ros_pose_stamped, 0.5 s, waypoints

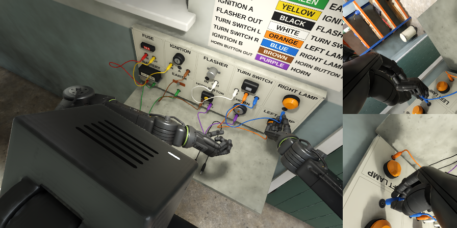R 604 -216 219, 98 19 4, -2 31 -95, 4, tips 12 30 105, 20 45 106, 5 47 105, -9 36 47, -18 35 43. L 429 -71 245, 87 -43 -25, 48 84 25, 22, tips 12 -22 105, 20 -56 105, 5 -56 105, -9 -34 55, -18 -33 50. Base. Camera 81 -81 868, 47 27 -84, 48 -88 -1
right_pose: {position: {x: 0.6045, y: -0.2158, z: 0.2191}, orientation: {x: -0.459, y: 0.519, z: -0.365, w: 0.622}}
right_gripper: {position: 0.0036}
right_thumb: {thumb_x: 0.0119, thumb_y: 0.0300, thumb_z: 0.1048}
right_index: {index_x: 0.0200, index_y: 0.0455, index_z: 0.1056}
right_middle: {middle_x: 0.0050, middle_y: 0.0470, middle_z: 0.1051}
right_ring: {ring_x: -0.0085, ring_y: 0.0361, ring_z: 0.0469}
right_little: {little_x: -0.0181, little_y: 0.0350, little_z: 0.0429}
left_pose: {position: {x: 0.4292, y: -0.0712, z: 0.2449}, orientation: {x: 0.274, y: 0.740, z: -0.061, w: 0.611}}
left_gripper: {position: 0.0215}
left_thumb: {thumb_x: 0.0123, thumb_y: -0.0220, thumb_z: 0.1049}
left_index: {index_x: 0.0203, index_y: -0.0558, index_z: 0.1053}
left_middle: {middle_x: 0.0055, middle_y: -0.0564, middle_z: 0.1053}
left_ring: {ring_x: -0.0087, ring_y: -0.0340, ring_z: 0.0552}
left_little: {little_x: -0.0182, little_y: -0.0325, little_z: 0.0500}
base: {forward: 0.0000, left: 0.0000, turn_left: 0.000}

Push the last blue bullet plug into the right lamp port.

right_pose: {position: {x: 0.6137, y: -0.2159, z: 0.2196}, orientation: {x: -0.459, y: 0.519, z: -0.366, w: 0.622}}
right_gripper: {position: 0.0000}
right_thumb: {thumb_x: 0.0140, thumb_y: 0.0431, thumb_z: 0.1007}
right_index: {index_x: 0.0190, index_y: 0.0392, index_z: 0.1028}
right_middle: {middle_x: 0.0053, middle_y: 0.0406, middle_z: 0.1023}
right_ring: {ring_x: -0.0078, ring_y: 0.0347, ring_z: 0.0480}
right_little: {little_x: -0.0175, little_y: 0.0341, little_z: 0.0439}
left_pose: {position: {x: 0.4291, y: -0.0714, z: 0.2449}, orientation: {x: 0.276, y: 0.741, z: -0.061, w: 0.610}}
left_gripper: {position: 0.0214}
left_thumb: {thumb_x: 0.0122, thumb_y: -0.0222, thumb_z: 0.1049}
left_index: {index_x: 0.0204, index_y: -0.0550, index_z: 0.1053}
left_middle: {middle_x: 0.0054, middle_y: -0.0555, middle_z: 0.1049}
left_ring: {ring_x: -0.0088, ring_y: -0.0341, ring_z: 0.0543}
left_little: {little_x: -0.0179, little_y: -0.0324, little_z: 0.0498}
base: {forward: 0.0000, left: -0.0001, turn_left: 0.000}
